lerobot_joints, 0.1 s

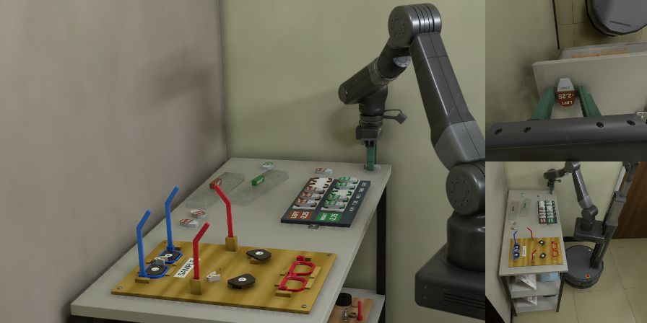R joints 33 44 75 0 61 132, 489 -359 15, -1 0 -100, -26 96 0, 40. Torso joints 453. Base. Camera -450 1749 720, 53 -80 -29, -84 -54 -4
{"j1.pos": 33.2, "j2.pos": 44.2, "j3.pos": 74.7, "j4.pos": -0.1, "j5.pos": 61.3, "j6.pos": 131.6, "grip.pos": 36, "t1.pos": 453.2, "forward.pos": 0.0, "left.pos": 0.0, "turn_left.pos": 0.0}

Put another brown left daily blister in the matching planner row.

{"j1.pos": 33.3, "j2.pos": 44.2, "j3.pos": 74.7, "j4.pos": -0.1, "j5.pos": 61.4, "j6.pos": 131.5, "grip.pos": 22, "t1.pos": 453.2, "forward.pos": -0.1, "left.pos": 0.2, "turn_left.pos": 0.0}
